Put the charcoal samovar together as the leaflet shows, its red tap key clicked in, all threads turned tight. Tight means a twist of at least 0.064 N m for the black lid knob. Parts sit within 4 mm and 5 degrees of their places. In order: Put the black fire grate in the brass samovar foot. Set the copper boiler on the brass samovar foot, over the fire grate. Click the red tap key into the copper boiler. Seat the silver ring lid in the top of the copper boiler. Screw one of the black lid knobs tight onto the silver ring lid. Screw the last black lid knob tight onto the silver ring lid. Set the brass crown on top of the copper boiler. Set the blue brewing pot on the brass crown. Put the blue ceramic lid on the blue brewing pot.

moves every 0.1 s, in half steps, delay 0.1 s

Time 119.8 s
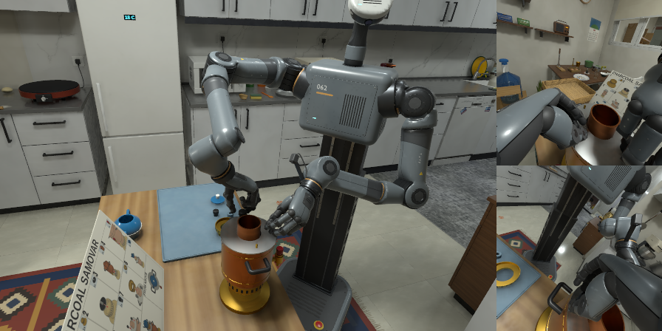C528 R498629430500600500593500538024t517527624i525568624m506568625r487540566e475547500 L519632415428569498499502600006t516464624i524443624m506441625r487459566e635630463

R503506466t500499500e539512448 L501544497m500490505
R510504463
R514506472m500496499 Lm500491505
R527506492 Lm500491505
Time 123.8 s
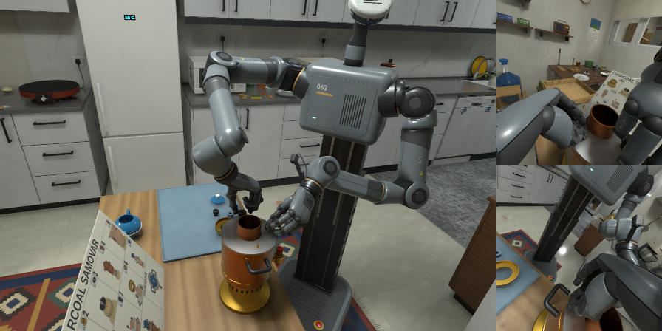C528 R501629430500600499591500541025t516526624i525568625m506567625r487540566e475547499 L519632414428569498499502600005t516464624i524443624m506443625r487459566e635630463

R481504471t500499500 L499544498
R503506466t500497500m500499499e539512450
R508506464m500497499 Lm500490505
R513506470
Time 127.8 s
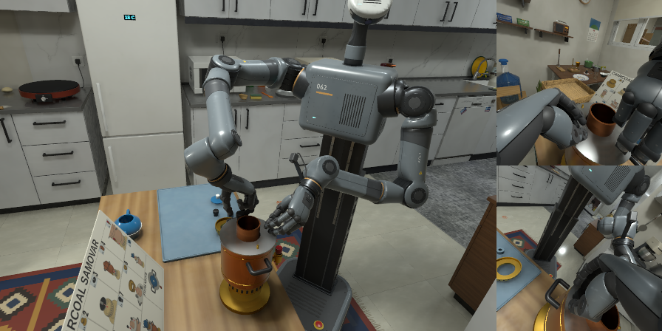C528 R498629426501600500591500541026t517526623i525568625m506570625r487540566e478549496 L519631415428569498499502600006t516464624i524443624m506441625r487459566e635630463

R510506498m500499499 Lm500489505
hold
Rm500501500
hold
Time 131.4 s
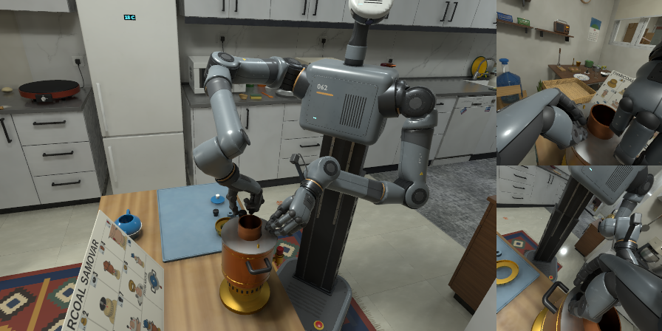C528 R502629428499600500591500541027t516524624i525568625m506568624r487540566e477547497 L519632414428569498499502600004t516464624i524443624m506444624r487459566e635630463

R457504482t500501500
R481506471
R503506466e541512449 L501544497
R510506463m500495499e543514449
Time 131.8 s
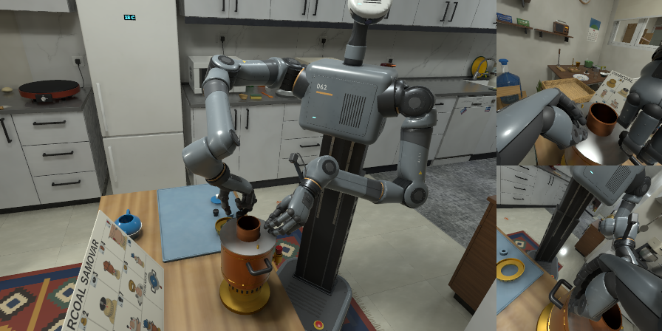C528 R496629427500600501591499541027t517526624i525568625m506572625r487540566e477549496 L519631415428569498499502600006t516464624i524443624m506441625r487459566e635630463

R515506469m500494499e538512457 Lm500490505
R527506492m500494499 Lm500490505
R529506511m500498500 Lm500490505
R510504524m500501500
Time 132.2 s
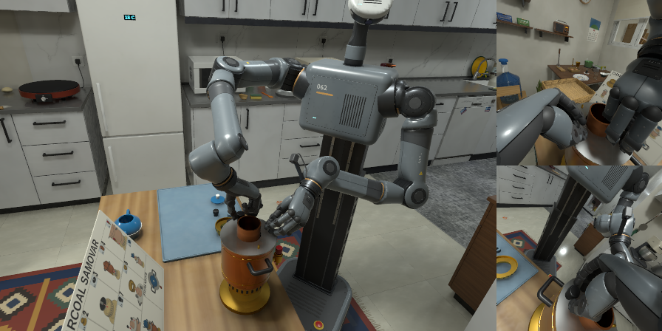C528 R500629423500600501591500541025t517526624i525569625m506566624r487540566e481549492 L519632415428569498499502600005t516464624i524443624m506442624r487459566e635630463

R491504530 L498542501m500488506
R487506534
R480506524t502503499 Lm500487507
R462504503 L495542502
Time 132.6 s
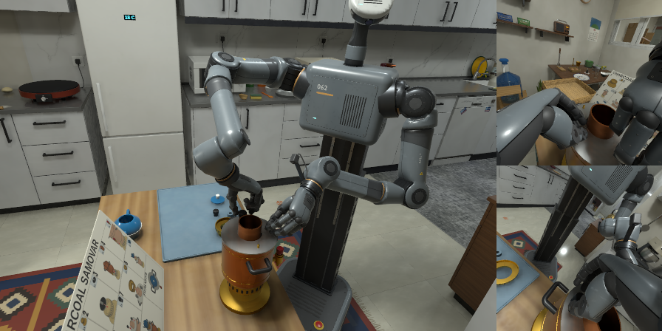C528 R501629429500600500591500541027t516524624i525568625m506567624r487540566e477547497 L519632414428569498499502600004t516464624i524443624m506444624r487459566e635630463

R457504482t501501500 Lm500487507
R481506471 Lm500488506
R507506471t499499500e536512454 L501544497
R519506479e532504462 Lm500489505
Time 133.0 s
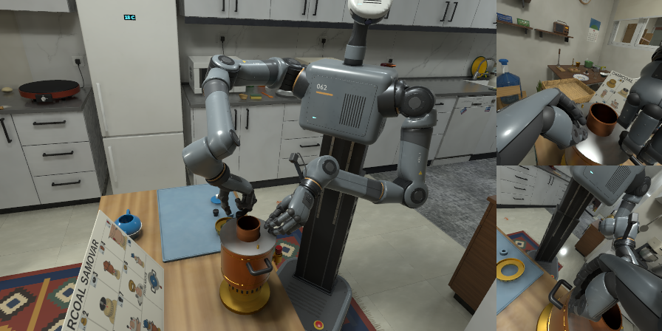C528 R496629427500600501591499541027t517526624i525568625m506571625r487540566e478549496 L519631415428569498499502600006t516464624i524443624m506441626r487459566e635630463

R519506489m500496499
R510506498 Lm500489505
Lm500488505
Rm500501500
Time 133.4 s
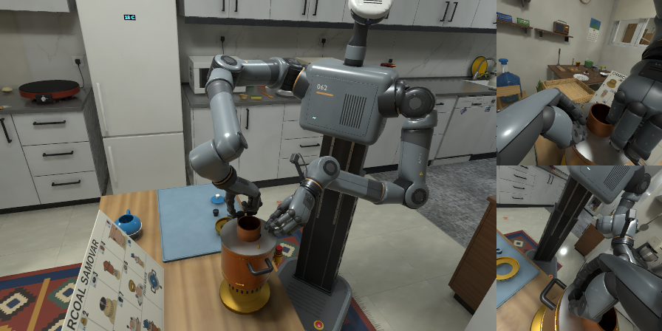C528 R500629425500600501591500541025t517526623i525568625m506567624r487540566e479549494 L519631414428569498499502600005t516464624i524443624m506443625r487459566e635630463

hold
R501504497500498500500
R512504493499496498500 Lm500488505
R515504495499496498500
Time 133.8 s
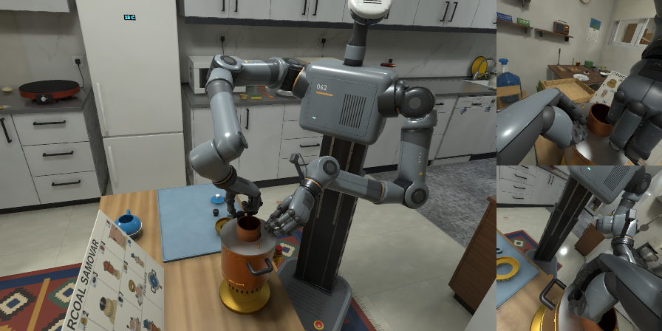C528 R501629425500600500591500542026t517525623i525568625m506568624r487540566e479549494 L519632415428569498499502600005t516464624i524443624m506443625r487459566e635630463

R502504510t500502500 Lm500487505
R490504522500498500500
R485506531t501504500
R478506525
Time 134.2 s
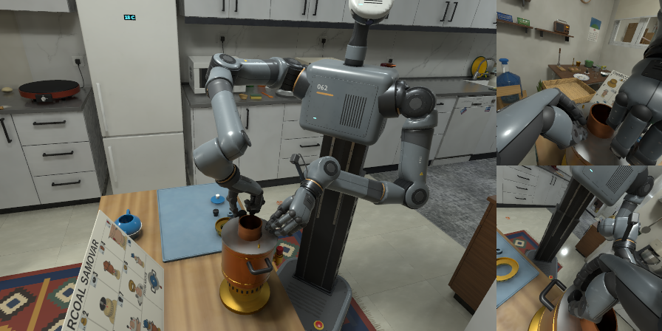C528 R502629427500600500590500544028t516524624i525568625m506568624r487540566e478548495 L519632414428569498499502600004t516464624i524443624m506444623r487459566e635630463

R460506504t501504500e514508483 L495542502m500486506
R457504482t501501500e527518462 L496542500
R484504468t500499500e536522452 L500542496m500488506
R506506465m500497500e540518452
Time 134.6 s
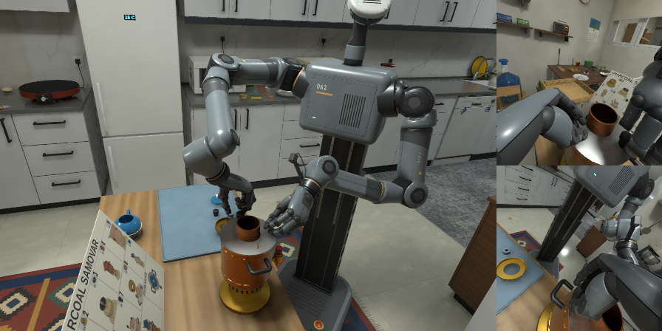C528 R496629428500600500590500544025t517527624i525568625m506570625r487540566e477548497 L519632415428569498499502600006t516464624i524443624m506440624r487459566e635630463

R512506462
R513506470m500493499 Lm500490505
R527506492m500493498
R531506511m500497499 Lm500490506
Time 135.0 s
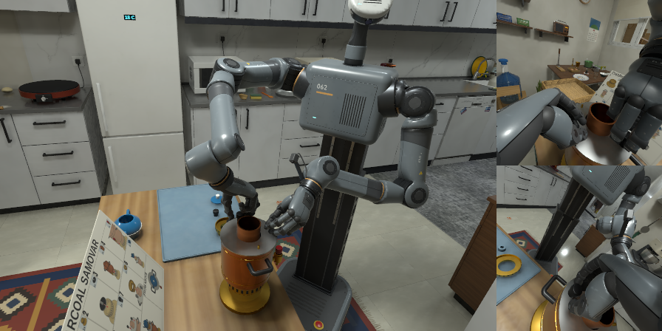C528 R498629423500600500590500544027t517526624i526571625m506569625r487540566e481550491 L519632415428569498499502600006t516464624i524443624m506441625r487459566e635630463

R509506525i500498500m500501500 Lm500489506
R489504531
R485506535t501502500e497494503 Lm500486507
R479506527e503498497 L495542504m500485507
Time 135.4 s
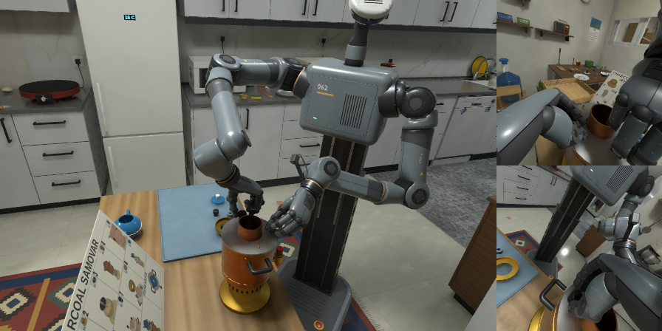C528 R502629427500600500590500544027t516524624i525567625m506567624r487540566e478548495 L520632414428569498499502600004t516464624i524443624m506445624r487459566e635630463

R461504502t501503500e515510480 Lm500485507
R457504482t500501500e527520462 L496542502m500485506
R483504470
R507506471 L498544496m500488505
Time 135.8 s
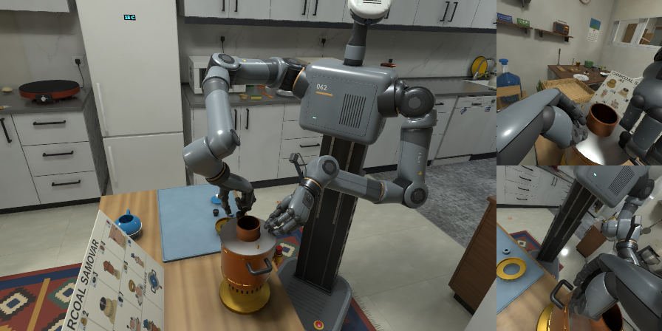C528 R495629428500600500590500544026t517526624i525567625m506571625r487540566e477548496 L519631415428569498499502600006t516464624i524443624m506441625r487459566e635630463

R523506477m500496499 L500544496m500489505
R520506487m500495499 Lm500490505
R509506496m500497499
Rm500499500 Lm500489505
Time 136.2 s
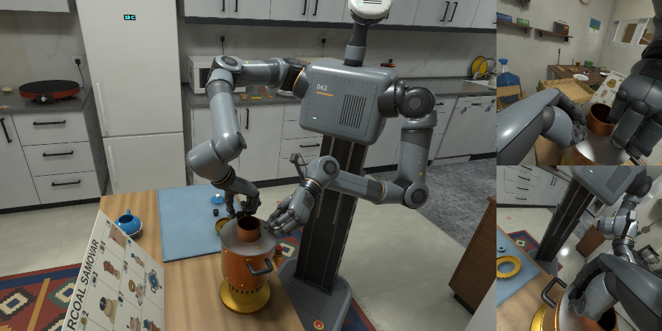C528 R500629424500600500590500544024t517526624i525567625m506567625r487540566e480549493 L519631415428569498499502600005t516464624i524443624m506442625r487459566e635630463

R496504502m500501500
hold
R497504499500486500500t500498500i500502500m500502500
R497506497500448500500e549520446
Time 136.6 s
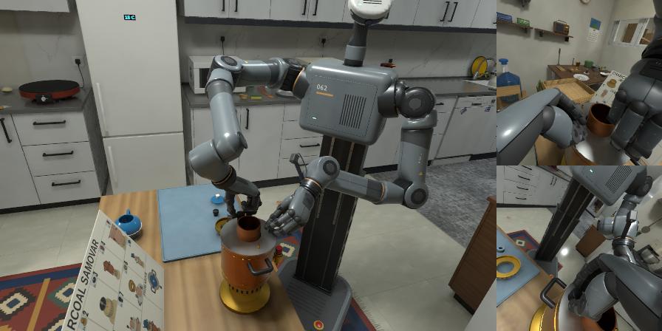C528 R500629425500600500589500545024t517526624i525567625m506568624r487540566e479549493 L519632415428569498499502600005t516464624i524443624m506443625r487459566e635630463

R498506496501430497500t500505500i500495500m500495500 Lm500488505
R498504496502452499500m500495500
R497506499500480500500t500506500m500495500
R496506502500492500500t500504499m500499499
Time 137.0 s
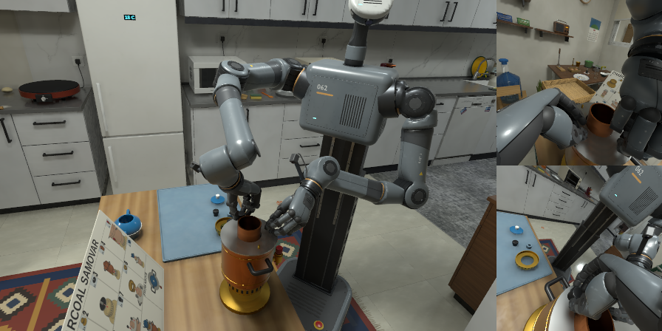C528 R500629424501600500567500574019t517529624i525565625m506564624r487540566e485551488 L519632414428569498499502600005t516464624i524443624m506443624r487459566e635630463

Rt501515495i499492497m500494497r500500498
R496506500500498500500t503525490i499487495m500490495r500500497
R497504499500498500500t502521492i499489496m500492497
Rt503521492i499488496m500492497r500500497
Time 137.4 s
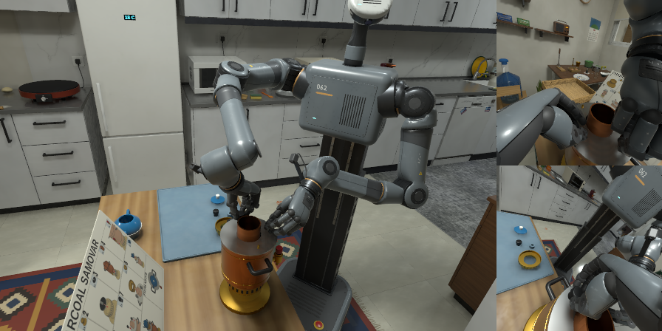C528 R500629424501600499565500576015t517531623i525564624m506562623r487540564e485552487 L519632415428569498499502600005t516464624i524443624m506442624r487459566e635630463

R498504501500514500500t503522492i499487496m500491497r500500497
R496506500500550500500e501496502
R494506501500578500500t503521493r500500497
R496506500499586498500i499488496
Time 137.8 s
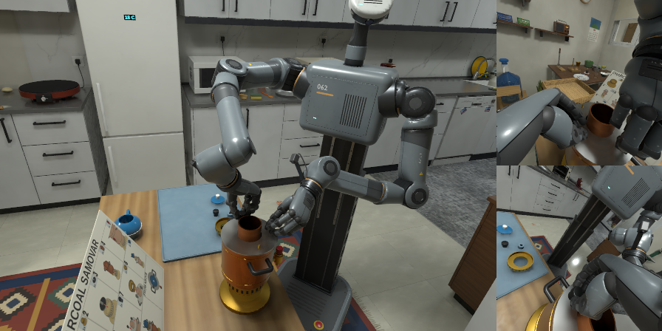C528 R500629424500600500581500559014t515532623i525563624m506562624r487540561e483550489 L519632414428569498499502600005t516464624i524443624m506442624r487459566e635630463

R497506499499580498500t505520493r500501497
R499506498499562498500t506521492 Lm500488506
R498506496499542498500t508523492r500501498
R498506496500522500500m500491496r500501499
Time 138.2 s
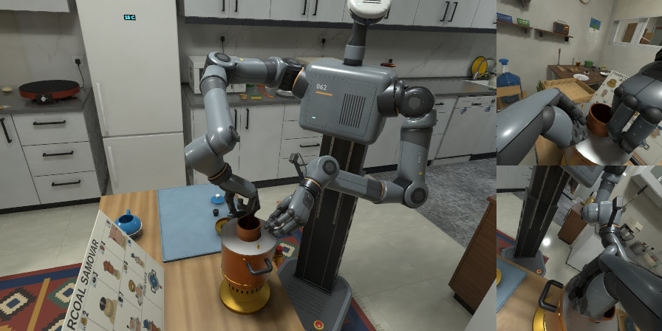C528 R500629425501600500599499510014t512532623i525562624m506562624r487541558e475548500 L519632415428569498499502600006t516464624i524443624m506441624r487459566e635630463

R498506496500510500500t506514496i499494498m500494497
Rt502502500i500499500m500499500r500500501
Rt501499500i500501500m500501500r500499501 Lm500489506
R497506497500498500500t501499500i500502500m500502500 Lm500489506
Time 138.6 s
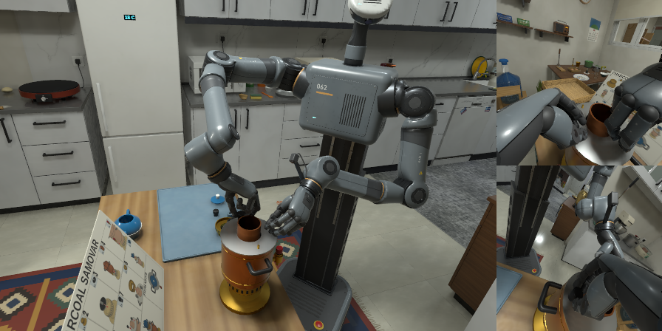C528 R500629425501600500600499503015t511530623i525562624m506562624r487542558e473547503 L519632415428569498499502600005t516464624i524443624m506442625r487459566e635630463

Rt501499500i500502500m500503500 Lm500489506
R497506497500498500500t501498500i500502500m500504500
Rt500496500i500504500m500504500
hold
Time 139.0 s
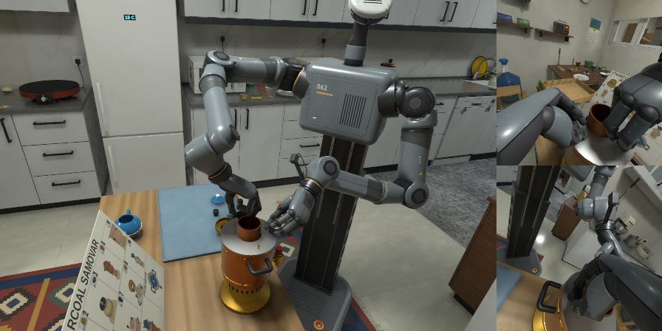C528 R500629424501600499600499505021t512528623i525565624m506565624r487541558e473547502 L519632414428569498499502600005t516464624i524443624m506443625r487459566e635630463

Rt501497500i500502500r500500502
R496504500t503499500i500501500m500501500r500499505
Rt504499501m500501501r500499506
R496504500502484499500m500501501r500500506
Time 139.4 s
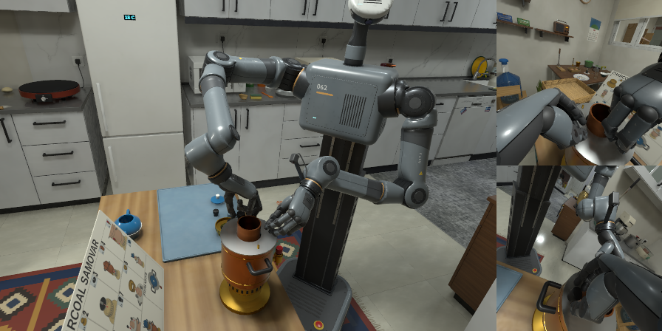C528 R500629424501600499600499505027t514525623i525568624m506568624r487540561e473547502 L519632414428569498499502600005t516464624i524443624m506443625r487459566e635630463

R494504501502444499500m500501501r500500504
R494504501502412499500t501500500i500501500
R497504499503400501500e572530410
R497504499503412501500t501506500i500497501m500495500
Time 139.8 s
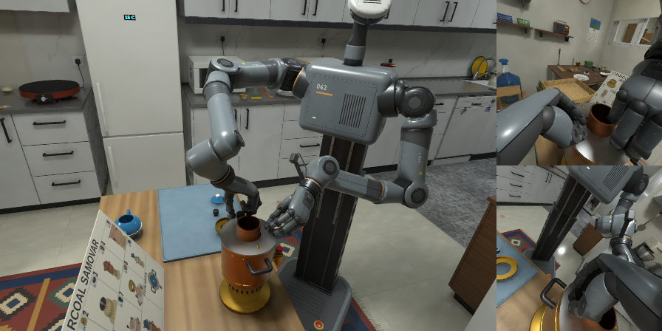C528 R499629425501600500588499548028t516524624i526569624m506569625r487540566e478551496 L519631415428569498499502600005t516464624i524443624m506442625r487459566e635630463

R497502499501446502500
R496504500500480500500t501506500i500496500m500495500
R494504501500494500500t500503499i500497499m500498499
R495504502500496500500t501516495i499491497m500492497r500500499 Lm500486505
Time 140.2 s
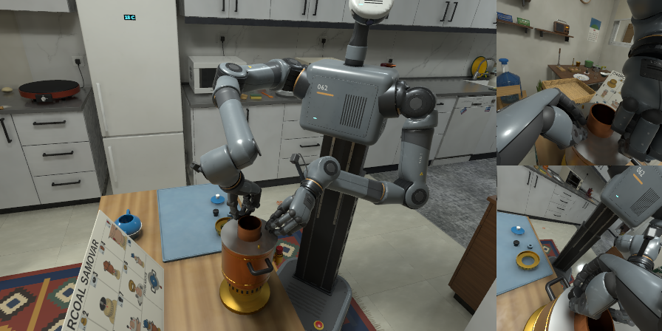C528 R500629424501600500567500574019t517529624i525566625m506564625r487540566e484553488 L519632414428569498499502600004t516464624i524443624m506444625r487459566e635630463

R496504502500496500500t503529489i499485495m500486494r500500497
Rt505537483i499482494m500483492
Rt505535484r500500497
R496504500500516500500t505532485i499484494r500500497 Lm500487506
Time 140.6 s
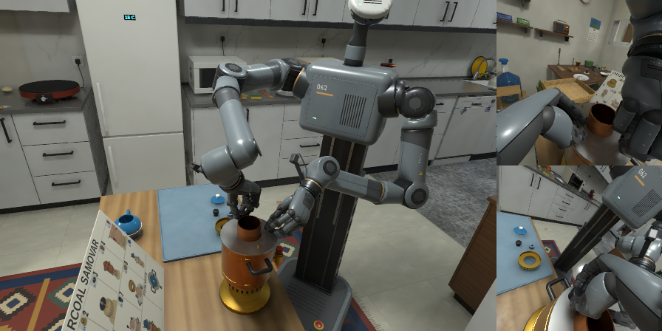C528 R500629425501600500565500576014t516532623i525563624m506563624r487540564e484553488 L519632414428569498499502600005t516464624i524443624m506443624r487459566e635630463

R496506500500550500500t504529487i499485495m500485493e498502501
R496506500500578500500t504525490i499488496m500487494r500500497
R496508500500586500500t506521492i499491497m500489495r500500497e475488533
R497506497499578498500t509517494i500494498m500490496e480482528
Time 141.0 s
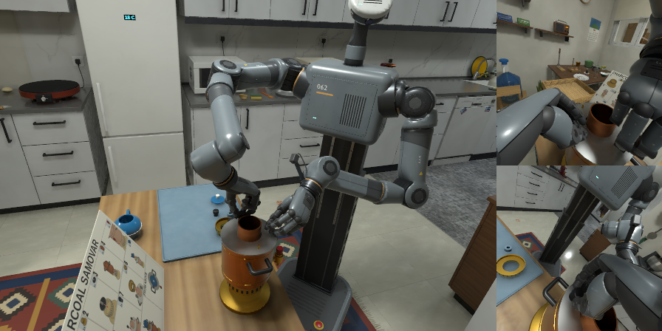C528 R500629425500600500586500551013t512533623i525561624m506564624r487540561e479552493 L519632414428569498499502600005t516464624i524443624m506442624r487459566e635630463

R499506494497564499500t512515496i500496499m500491497r500501498
R498504495498544501500t513514496 Lm500489506
R498506495499524498500r500501499 Lm500490506
Rt505509498i500496499m500495498
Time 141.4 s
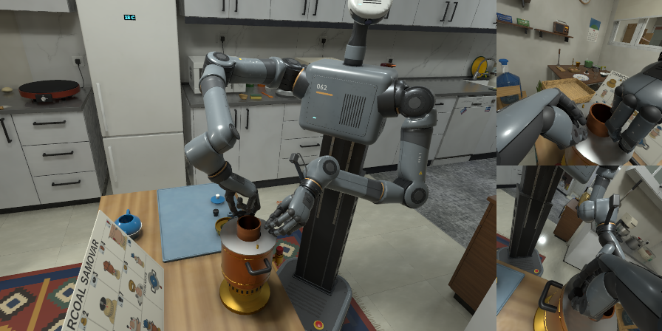C528 R500629425500600500600500505014t515532623i525563624m506563624r487541558e473548502 L519631415428569498499502600006t516464624i524443624m506440625r487459566e635630463

R494506496500502500500t497502500i500498500m500499500 Lm500491505
Rt496500500i500500499m500502500r500499501 L497544499m500491505
R497508497500498500500t497499499i500501499m500503500
R497508497t498499499i500502500m500503500 Lm500491505
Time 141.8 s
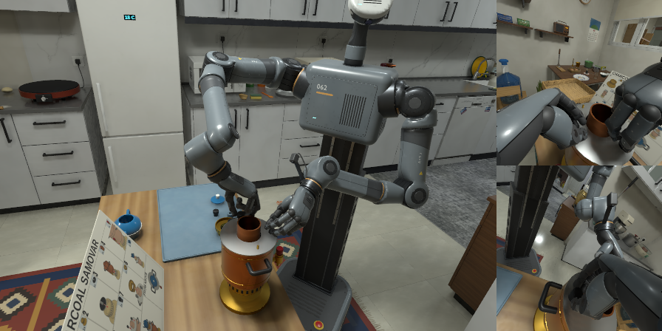C528 R500629425501600500600499503016t514530623i525563624m506564625r487541558e473548503 L519631415428569498499502600006t516464624i524443624m506441625r487459566e635630463

Rt499498499i500502500m500503500 Lm500491505
R495504498500498500500t501495500i500505501m500504500r500500502
R496504500t503495501i500505501r500500505
Ri500504500r500499506
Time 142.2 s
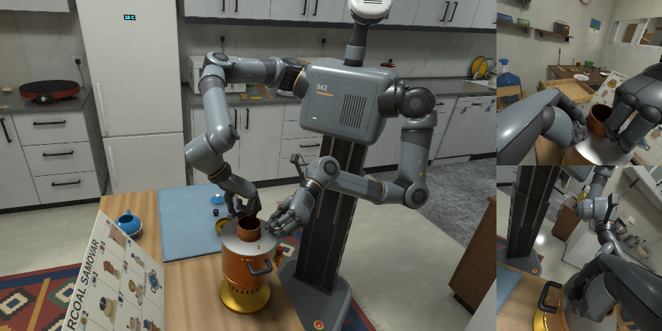C528 R500629425501600500600499504025t513526623i525567624m506568625r487540559e473548503 L519632414428569498499502600005t516464624i524443624m506443625r487459566e635630463

Rt503499501i500501500r500500505 Lm500490505
R494506501r500500503 L496544502
Rr500501502
hold
